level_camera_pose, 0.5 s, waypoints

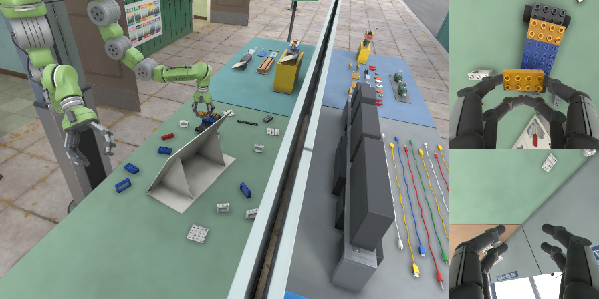R -351 523 625, 45 67 -59, 89 -34 29, 60, tips 18 -38 146, 18 38 147, -18 38 147, -18 -38 147. L -85 787 1321, 0 100 2, 99 1 -15, 56, tips 18 34 146, 18 -38 146, -18 -5 139, -18 5 139. Base. Camera 880, 3 61 79, 100 -5 0
R412631406545567441589466529060t500500500i500500500m500500500r500500500 L479697580500600502599501485056t500500500i500500500m500500500r500500500 B500500500

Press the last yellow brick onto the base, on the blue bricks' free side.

L482700575500600502594500467041t500460485i500555475m500520488r500480488
